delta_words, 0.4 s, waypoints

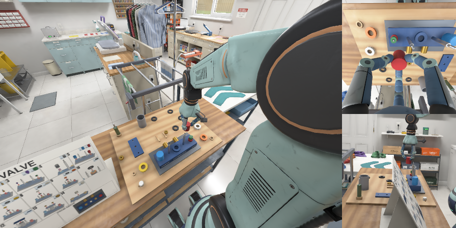R 84 449 389, -1 100 2, -100 -1 -4, 29, tips 0 -22 147, 19 11 146, -20 11 146. Base. Camera 634, 0 69 72, 100 0 0

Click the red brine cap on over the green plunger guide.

R right 30 down 36 near 16 tipaway 0 close 15t500517493i480489489m520489489 B500500500
